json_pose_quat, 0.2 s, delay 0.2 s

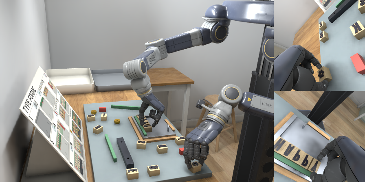R 475 31 61, 23 0 -97, -97 2 -23, 21, tips 15 23 124, 14 71 125, 7 45 63, -10 43 56, -22 42 51. L 401 287 45, 8 23 -97, -96 -23 -14, 16, tips 15 -25 125, 15 -69 126, 6 -43 74, -10 -40 66, -21 -40 59. Base. Camera 756 858 518, -25 -90 -35, -97 26 3
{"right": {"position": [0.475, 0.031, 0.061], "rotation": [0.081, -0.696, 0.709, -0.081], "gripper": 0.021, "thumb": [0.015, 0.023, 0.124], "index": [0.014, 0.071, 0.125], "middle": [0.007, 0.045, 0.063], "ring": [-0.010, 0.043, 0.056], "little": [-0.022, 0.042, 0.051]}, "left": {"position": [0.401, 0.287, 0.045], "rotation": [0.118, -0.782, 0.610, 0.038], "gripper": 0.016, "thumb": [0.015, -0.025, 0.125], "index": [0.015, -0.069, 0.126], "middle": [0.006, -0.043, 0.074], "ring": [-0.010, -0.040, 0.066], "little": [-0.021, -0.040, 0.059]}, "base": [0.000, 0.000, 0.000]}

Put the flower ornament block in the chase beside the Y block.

{"right": {"position": [0.475, 0.022, 0.081], "rotation": [0.072, -0.672, 0.733, -0.081], "gripper": 0.023, "thumb": [0.015, 0.021, 0.124], "index": [0.014, 0.073, 0.125], "middle": [0.007, 0.043, 0.071], "ring": [-0.010, 0.041, 0.061], "little": [-0.021, 0.040, 0.056]}, "left": {"position": [0.401, 0.287, 0.052], "gripper": 0.001, "thumb": [0.016, -0.037, 0.122], "index": [0.017, -0.057, 0.122], "middle": [0.007, -0.043, 0.070], "ring": [-0.010, -0.040, 0.062], "little": [-0.021, -0.040, 0.056]}}
